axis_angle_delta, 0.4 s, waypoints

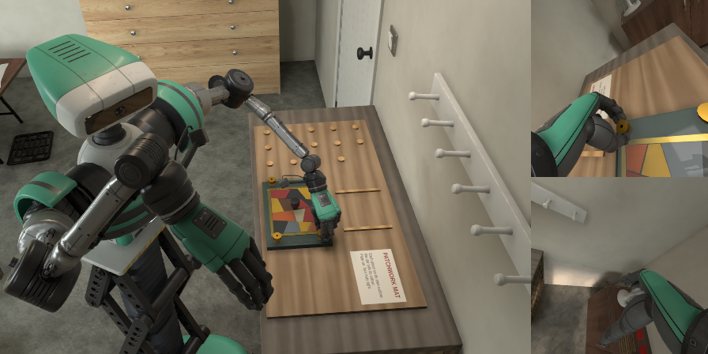R 508 -306 691, 0 0 -100, 100 0 0, 96, tips 15 -12 123, 21 106 124, 4 106 125, -13 107 122, -28 104 102. L 392 378 63, 2 -2 -100, -77 63 -3, 22, tips 15 -27 125, 24 -65 125, 6 -64 126, -10 -40 66, -22 -39 59. Base. Camera 797 -716 1319, -36 66 -66, 89 45 -4

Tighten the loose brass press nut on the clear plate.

right position: 0.0 0.0 0.0
left position: 0.0 0.1 0.0; rotation: -0.01 0.00 -1.00 42.5; gripper: 0.5; thumb: 0.0 -1.5 -0.4; index: -0.1 0.7 -0.2; middle: 0.0 0.7 -0.3; ring: 0.0 0.0 -0.4; little: 0.2 0.0 -0.4
base: 0.0 0.0 0.0
